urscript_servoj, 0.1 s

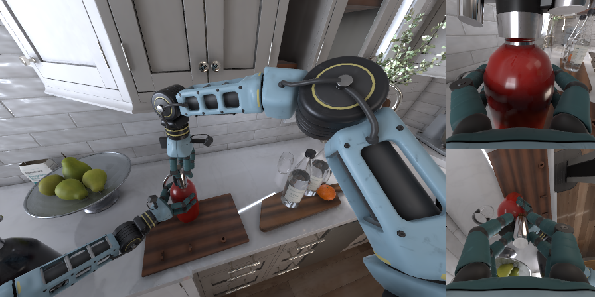R joints 126 4 -121 74 -47 77 68, 500 5 324, 2 2 -100, -97 24 -1, 21, tips 18 -19 131, 19 18 131, -19 20 131, -19 -20 131. L joints 49 46 -86 92 -128 -24 -84, 545 30 163, 57 -82 1, -82 -57 0, 88, tips 19 50 132, 19 -55 131, -19 -58 131, -19 53 132. Torso joints 862. Base. Camera 138 -22 663, 78 -21 -60, -26 -97 0
servoj([2.2043, 0.0755, -2.1158, 1.2866, -0.8208, 1.3442, 1.1912]) # right
rq_move(208) # right
set_thumb([0.018, -0.019, 0.131]) # right
set_index([0.019, 0.018, 0.131]) # right
set_middle([-0.019, 0.020, 0.131]) # right
set_ring([-0.019, -0.020, 0.131]) # right
servoj([0.8531, 0.7946, -1.5053, 1.6077, -2.2363, -0.4221, -1.4616]) # left
rq_move(53) # left
set_thumb([0.019, 0.050, 0.132]) # left
set_index([0.019, -0.055, 0.131]) # left
set_middle([-0.019, -0.058, 0.131]) # left
set_ring([-0.019, 0.053, 0.132]) # left
set_torso([0.862])
set_base([0.000, 0.000, 0.0000])

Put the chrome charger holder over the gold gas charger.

servoj([2.2933, 0.0017, -2.2269, 1.3005, -0.6774, 1.2960, 1.8536]) # right
rq_move(207) # right
set_middle([-0.019, -0.002, 0.123]) # right
set_ring([-0.019, 0.002, 0.122]) # right
servoj([0.8519, 0.7947, -1.5020, 1.6097, -2.2340, -0.4175, -1.4661]) # left
rq_move(87) # left
set_thumb([0.019, 0.019, 0.130]) # left
set_index([0.021, -0.009, 0.126]) # left
set_middle([-0.017, -0.015, 0.130]) # left
set_ring([-0.017, 0.014, 0.129]) # left
set_base([0.000, 0.000, 0.0001])
